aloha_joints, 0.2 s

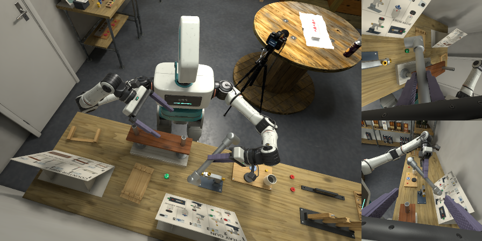R joints 106 52 -46 109 -58 81 6, 367 -83 506, 28 77 -57, 94 -34 0, 128. L joints 87 44 -51 79 -56 101 45, 470 150 357, -14 -73 -67, -3 -68 74, 26. Torso joints 335. Base. Camera 752 -31 1194, -50 2 -87, -3 100 5
[1.514, 0.768, -0.883, 1.380, -0.974, 1.762, 0.777, 0.21, 1.856, 0.904, -0.808, 1.911, -1.018, 1.418, 0.107, 1.00, 0.335, 0.000, 0.000, 0.000]

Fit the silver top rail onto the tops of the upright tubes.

[1.474, 0.699, -0.859, 1.390, -0.885, 1.735, 0.771, 0.00, 1.856, 0.905, -0.807, 1.913, -1.017, 1.417, 0.108, 1.00, 0.336, 0.000, 0.000, 0.000]
